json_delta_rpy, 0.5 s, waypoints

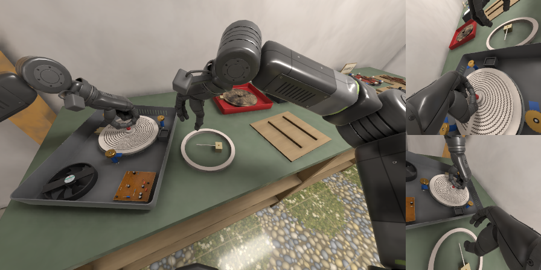R 548 -57 131, 0 0 -100, 84 54 0, 42, tips 15 18 124, 24 75 125, 6 75 125, -10 40 66, -22 39 59. L 628 149 59, 0 0 -100, -54 84 1, 0, tips 17 -41 105, 20 -50 107, 7 -43 69, -10 -40 61, -21 -40 55. Base. Head -12 28. Camera 238 -18 385, 69 -18 -70, -19 -98 6

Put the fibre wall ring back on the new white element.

{"right": {"position": {"x": -1.1, "y": 0.6, "z": 1.7}, "rotation": {"roll": 0.0, "pitch": -0.1, "yaw": 0.0}, "thumb": {"thumb_x": -0.2, "thumb_y": 0.1, "thumb_z": 0.0}, "index": {"index_x": 0.0, "index_y": 0.1, "index_z": 0.0}, "middle": {"middle_x": 0.0, "middle_y": 0.1, "middle_z": 0.0}, "ring": {"ring_x": -0.1, "ring_y": 0.0, "ring_z": -0.1}, "little": {"little_x": 0.3, "little_y": -0.1, "little_z": 0.0}}, "left": {"position": {"x": -1.4, "y": 0.1, "z": 29.0}, "rotation": {"roll": 0.0, "pitch": -0.2, "yaw": 0.0}, "thumb": {"thumb_x": 3.9, "thumb_y": -21.5, "thumb_z": -14.5}, "index": {"index_x": 4.0, "index_y": 18.9, "index_z": -14.5}, "middle": {"middle_x": 0.0, "middle_y": -1.1, "middle_z": -4.9}, "ring": {"ring_x": 0.0, "ring_y": -1.2, "ring_z": -3.8}, "little": {"little_x": -0.4, "little_y": -1.2, "little_z": -2.7}}, "base": {"forward": 0.0, "left": 0.2, "turn_left": 0.0}}
